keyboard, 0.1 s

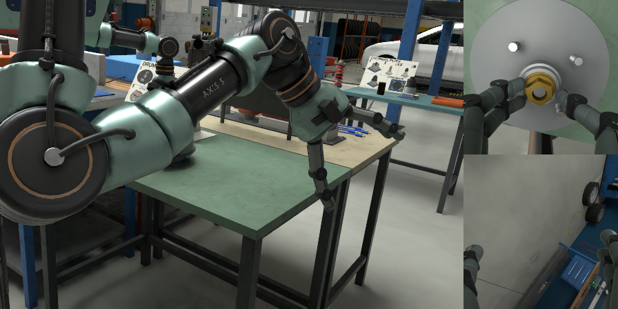R 210 199 604, 69 71 13, 64 -69 35, 126, tips 0 -75 145, 12 74 146, -12 74 147. L -201 346 1386, 0 100 0, 93 0 -38, 33, tips 0 25 145, 12 -24 146, -12 -25 147. Base. Camera 490, 3 31 95, 100 -8 0

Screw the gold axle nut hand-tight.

L> x8
